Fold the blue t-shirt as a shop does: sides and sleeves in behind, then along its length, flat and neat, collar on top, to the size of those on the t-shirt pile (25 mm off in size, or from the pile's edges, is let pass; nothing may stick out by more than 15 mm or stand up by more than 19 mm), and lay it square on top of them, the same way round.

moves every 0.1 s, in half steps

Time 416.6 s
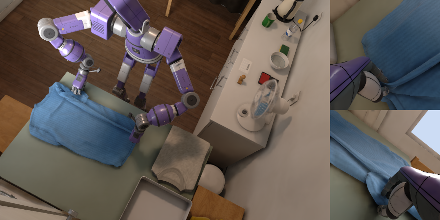C565 R434900450495599489457488411021t515529624i521565625m504566625r488564621e399799487 L525896380517592536540460582000t515452621i522442626m504445625r488451621e594826412

Rt500504500i500496500m500496500r500496500
Rt500504500i500495500m500496500r500496500
Rt500504500i500495500m500496500
Rt500504500i500495500m500496500r500496500
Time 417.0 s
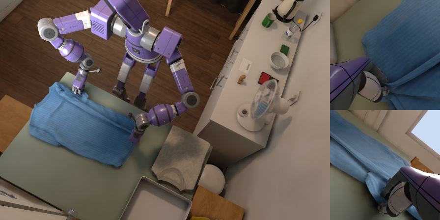C565 R434901450495599489457488411012t515534624i521560626m504562625r488559621e399799487 L525896380517592536540460582000t515452621i522442626m504445625r488451621e594826412

Rt500504500i500494500m500496500r500496500
Rt500504500i500494500m500495500r500496500
Rt500505500i500493499m500495500r500496500
Rt500506500i500492499m500495500r500496500
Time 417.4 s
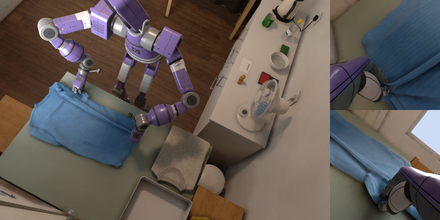C565 R434900450495599489457487411005t515537625i521556626m504558626r488555621e399799487 L525896380517592536540460582000t515452621i522442626m504445625r488451621e594826412

Rt500506500i500492499m500494500r500496500
Rt500508499i500492498m500494499r500496500
Rt500508499i499495499m500497499r500495500
Rt501519493i498487496m501493497
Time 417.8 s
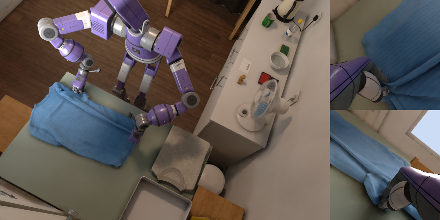C565 R434900450495599489457487411001t515538626i522553627m504556627r488550621e399799487 L525896380517592536540460582000t515452621i522442626m504445625r488451621e594826412

Rt503532485i497480491m501490494
Rt505539479i497475488m501487493
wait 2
R500500500
R494486498502500499500
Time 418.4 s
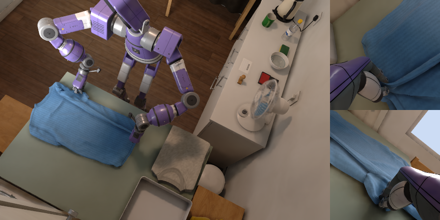C565 R434900450495599489457488411000t515540625i522553627m504554625r488547621e399799487 L525896380517592536540460582000t515452621i522442626m504445625r488451621e594826412

R491468496505500497500
R487456493
R487454493504500499500m501490495e497446518
R487456493505500497500e502446515
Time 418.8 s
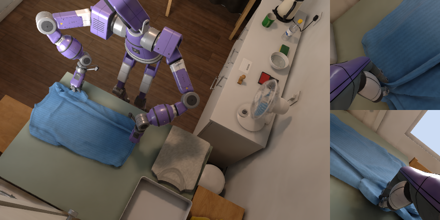C565 R432892449496600492457491410000t515541625i522553626m504553625r488547621e398790491 L525896380517592536540460582000t515452621i522442626m504445625r488451621e594826412

R486456490505500497500e504444516
R483454485504500499500
R478454480504500499500e503450530
R477456477505500497500e501458537
